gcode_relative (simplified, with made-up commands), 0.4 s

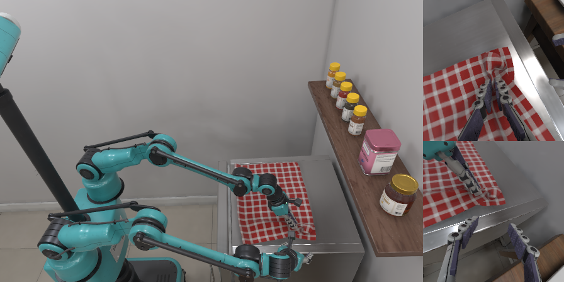R 861 -116 892, 40 59 -70, 84 -54 3, 70. L 865 19 873, 43 -8 -90, -19 -98 0, 8. Camera 648 -742 2005, -8 76 -65, 100 3 -9

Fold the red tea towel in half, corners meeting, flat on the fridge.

T1 G91 G1 X0.3 Y0.3 Z-0.2
T2 G91 G1 X2.2 Y6.6 Z25.3 A0.0 B0.0 C0.0 S4.9
